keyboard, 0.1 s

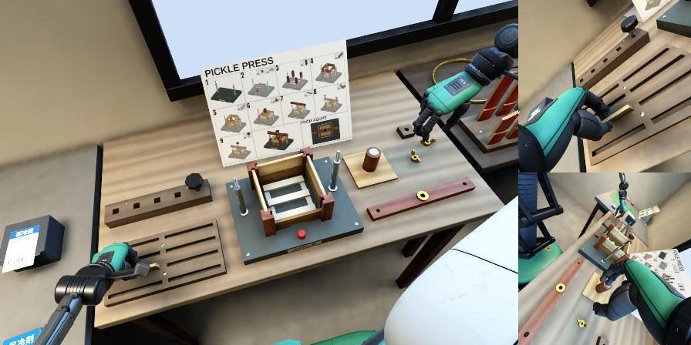R 362 600 527, 0 100 0, -96 0 -28, 43, tips 15 18 125, 24 76 126, 6 76 126, -10 40 66, -22 39 60. L -383 750 269, 0 100 -1, 24 -1 -97, 4, tips 15 -36 124, 24 -55 125, 6 -55 126, -10 -41 63, -21 -39 56. Base. Camera 796, -8 81 58, 100 10 0

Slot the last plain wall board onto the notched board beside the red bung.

L> d4 r15 w2 x4
